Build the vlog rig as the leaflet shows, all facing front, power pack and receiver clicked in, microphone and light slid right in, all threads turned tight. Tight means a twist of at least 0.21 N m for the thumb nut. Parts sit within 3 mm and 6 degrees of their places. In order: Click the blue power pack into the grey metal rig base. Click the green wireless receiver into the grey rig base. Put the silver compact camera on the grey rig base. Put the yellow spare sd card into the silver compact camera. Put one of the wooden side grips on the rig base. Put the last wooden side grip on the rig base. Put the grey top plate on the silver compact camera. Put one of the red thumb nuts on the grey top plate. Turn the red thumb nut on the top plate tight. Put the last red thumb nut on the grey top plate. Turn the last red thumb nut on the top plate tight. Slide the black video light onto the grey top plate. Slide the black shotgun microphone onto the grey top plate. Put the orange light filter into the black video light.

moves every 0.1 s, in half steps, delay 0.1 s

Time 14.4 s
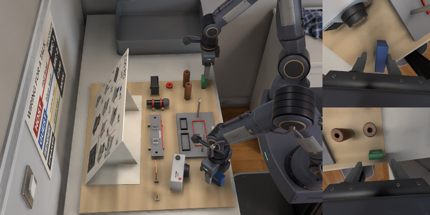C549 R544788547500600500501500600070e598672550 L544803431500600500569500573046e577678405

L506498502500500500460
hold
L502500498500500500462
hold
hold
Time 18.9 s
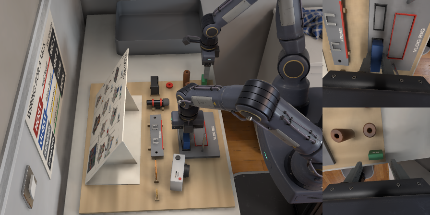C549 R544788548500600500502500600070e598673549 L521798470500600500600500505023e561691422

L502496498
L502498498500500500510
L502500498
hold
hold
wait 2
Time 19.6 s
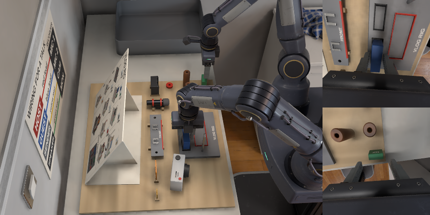C549 R544788548500600500501500600070e598672549 L521799469500600500600500505033e561691422

R502502498 L502494498
R500520498 L502474498
R500540498 L500452494502500500533
R500552498498502500500 L496442468500504500500
R502552500 L489446437500508500500
R502542498 L484458417500510500500
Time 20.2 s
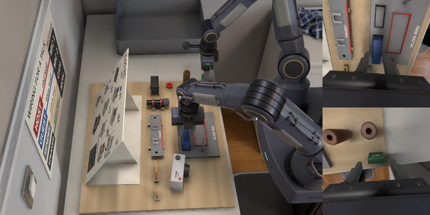C549 R544796547500600500502500600070e591675551 L520790467500600500600500503039e564687418

R502528496502500502460 L481472407500510500500
R502514498502500502460 L481480401500512500500
R502504500500500500460 L481482401498512500500
R502500500 L483482411498510500500
R500500500500500500460 L484484421500510500500
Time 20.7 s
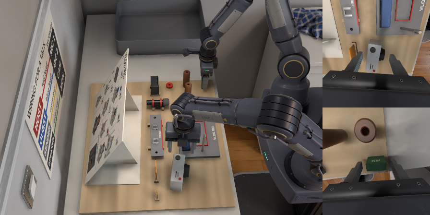C549 R544804547500600500502500600065e585678552 L515782442500600500600500493066e570684402

R500498498500500500460 L491498447
R502498498500500500490 L495510472498504500500
R502498500500500500490 L499510490498502500500
R502498500500500500490
hold
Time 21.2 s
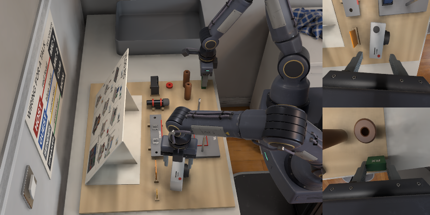C549 R544804547500600500502500600045e585678552 L512782429500600500599500487066e571684395

hold
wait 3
R502472498
R500442496
R495418484 L504498498
R490410469500498500500
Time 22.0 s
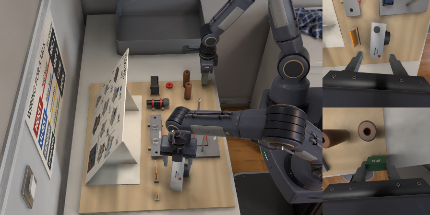C549 R543798547500600500502500600045e590676551 L512782430500600500599500488066e571684396

R483414451
R475428433500498500500
R468446418500496500500
R465464410
R463480404500496500500
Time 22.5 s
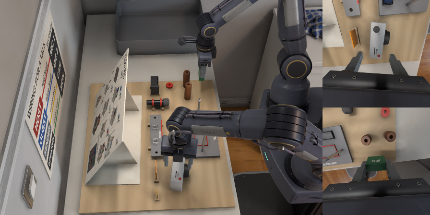C549 R537777532500600500500500600045e599671546 L512782429500600500599500488066e571684395

R461492400
R461502402500498500500
R463512402498496502500
R465530408498496502500
R468546418
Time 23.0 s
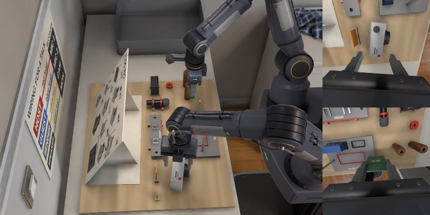C549 R526776505500600500497500600045e583674538 L512782429500600500599500488066e571684395

R475564439500498502500
R486572461
R495562482
R500544494
R502520502
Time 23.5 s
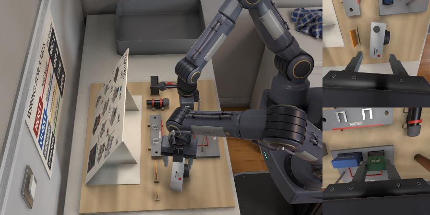C549 R520792491500600500496500600045e566682528 L512782429500600500599500488066e571684395

R504506502500498500500
hold
hold
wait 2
R500498502
hold
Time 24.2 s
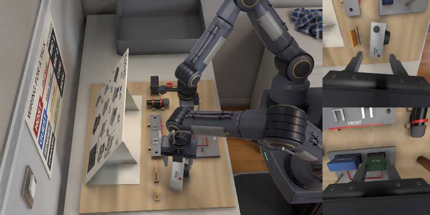C549 R520795491500600500495500600045e565683528 L512782429500600500599500488066e571684395

hold
hold
R502508500
R502518500500502500500
R502520502e484514503
R502518500e486514503
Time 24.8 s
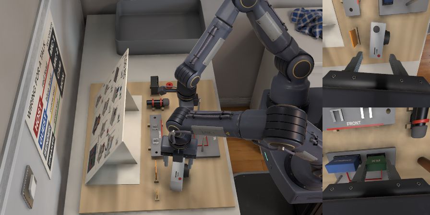C549 R520797491500600500496500600045e564684527 L512782429500600500599500488066e571684395

R502518500e488512497
R502516502e490510495
R502514502e490508495
Re492506496
R502504502
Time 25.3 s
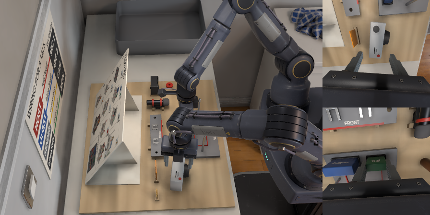C549 R520800491500600500496500600045e562686528 L512782429500600500599500488066e571684395

R502494502
R502492502
hold
hold
hold
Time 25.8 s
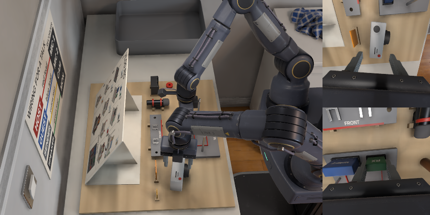C549 R520800491500600500496500600045e562686528 L512782429500600500599500488066e571684395

hold
R502494502
R502496502500500500510
R502498502
hold
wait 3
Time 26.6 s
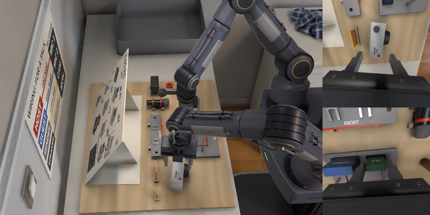C549 R520800491500600500496500600055e562686528 L512782429500600500599500488066e571684395

R502494500 L502502500
R502472500500498500500 L502522500
R502448506500494500497 L502542500
R504440538500474500500 L502552500
R506446572500452500500 L502554500
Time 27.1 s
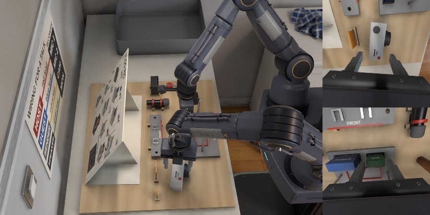C549 R520794492500600500494500600055e565683530 L512787429500600500599500488066e569686396

R509458593500438500500 L502546502
R509470599500434500500 L502532502500500500460
R511474603500430500500 L502518500500500500460
R511476601502430500500 L502504498500500502460
R511476603502430500500 L502500500500500502460
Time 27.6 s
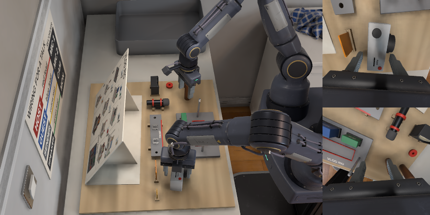C549 R522783516500600499442501581052e579679546 L512798430500600500599500488059e564690397

R509476599500432500500 L502498500500500500460
R509476595500434500500 L502500500500500500490
R508480587500440500500 L502500500500500500490
R505494558502458500500 L502500500500500500490
R504508532502476500500
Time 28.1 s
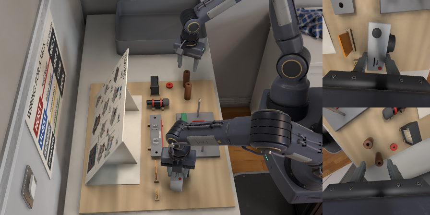C549 R524777542500600499405500532052e590677555 L512798430500600500599500488042e564690397

R503508512
R502502502500498500500
hold
hold
R502498500
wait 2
L502472500
